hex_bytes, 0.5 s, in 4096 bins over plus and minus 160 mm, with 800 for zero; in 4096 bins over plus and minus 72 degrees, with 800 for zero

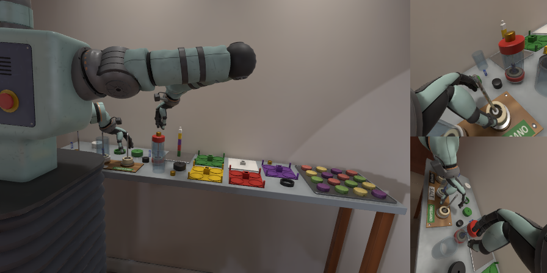R -162 198 913, 0 100 0, -56 0 83, 16, tips 13 25 104, 20 54 105, 5 54 105. L -317 318 954, 35 94 -6, -13 -1 -99, 67, tips 13 0 105, 20 -79 105, 6 -79 105. Base. Camera 1244, 2 24 97, 100 -8 0

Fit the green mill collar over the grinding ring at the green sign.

801806800800800800CCA80080080080080080080080080053C3745BF7D8815891291800800800800800800800800800800800800
